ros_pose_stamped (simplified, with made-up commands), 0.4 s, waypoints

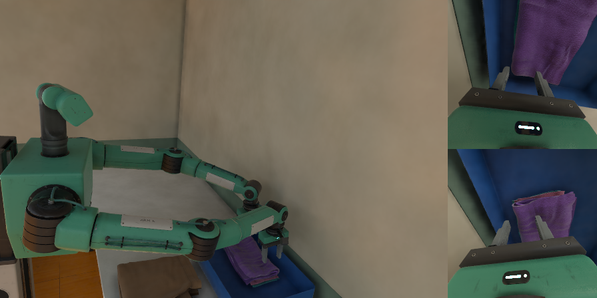R 820 -110 98, 10 2 -99, -98 -14 -10, 56. L 792 67 97, 7 0 -100, -99 -13 -7, 56. Base. Camera 248 -1047 889, 31 90 -32, 95 -29 11
right_pose: {position: {x: 0.8201, y: -0.1100, z: 0.0981}, orientation: {x: -0.755, y: 0.654, z: -0.031, w: 0.041}}
right_gripper: {position: 0.0557}
left_pose: {position: {x: 0.7915, y: 0.0666, z: 0.0971}, orientation: {x: -0.751, y: 0.660, z: -0.026, w: 0.025}}
left_gripper: {position: 0.0562}
base: {forward: 0.0000, left: 0.0000, turn_left: 0.000}

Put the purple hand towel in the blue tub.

right_pose: {position: {x: 0.8048, y: -0.1191, z: 0.1207}, orientation: {x: -0.753, y: 0.652, z: -0.058, w: 0.073}}
left_pose: {position: {x: 0.7776, y: 0.0667, z: 0.1263}, orientation: {x: -0.751, y: 0.659, z: -0.035, w: 0.039}}
base: {forward: 0.0000, left: -0.0001, turn_left: 0.000}
